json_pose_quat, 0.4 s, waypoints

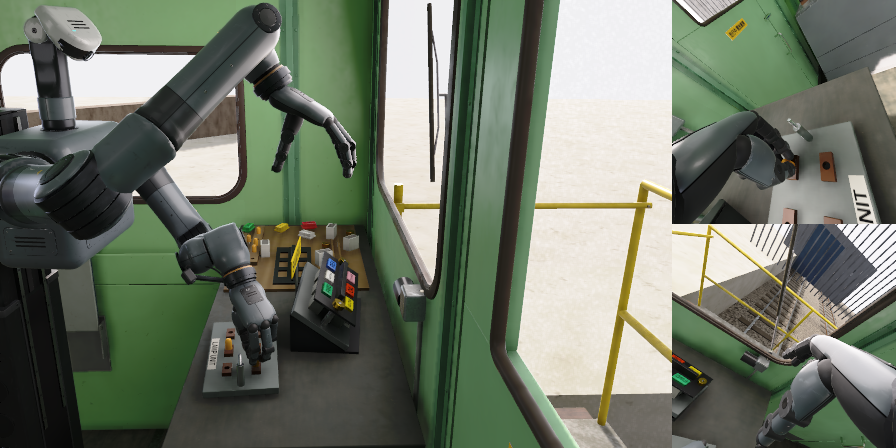R 561 -151 429, 0 0 -100, 100 0 0, 96, tips 17 -13 122, 29 106 123, 6 107 125, -18 107 121. L 445 -130 51, 4 3 -100, -65 76 0, 3, tips 18 -37 123, 24 -56 125, 6 -57 124, -14 -42 56. Base. Camera 655 -1095 639, -5 95 -31, 100 6 1
{"right": {"position": [0.561, -0.151, 0.429], "rotation": [0.000, -0.707, -0.707, 0.000], "gripper": 0.096, "thumb": [0.017, -0.013, 0.122], "index": [0.029, 0.106, 0.123], "middle": [0.006, 0.107, 0.125], "ring": [-0.018, 0.107, 0.121]}, "left": {"position": [0.445, -0.130, 0.051], "rotation": [0.024, -0.347, 0.937, 0.009], "gripper": 0.003, "thumb": [0.018, -0.037, 0.123], "index": [0.024, -0.056, 0.125], "middle": [0.006, -0.057, 0.124], "ring": [-0.014, -0.042, 0.056]}, "base": [0.000, 0.000, 0.000]}

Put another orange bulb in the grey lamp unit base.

{"right": {"position": [0.561, -0.152, 0.429]}, "left": {"position": [0.447, -0.131, 0.050], "rotation": [0.022, -0.346, 0.938, 0.009], "gripper": 0.000, "thumb": [0.018, -0.046, 0.120], "index": [0.024, -0.053, 0.124], "middle": [0.006, -0.050, 0.121], "ring": [-0.013, -0.042, 0.057]}}
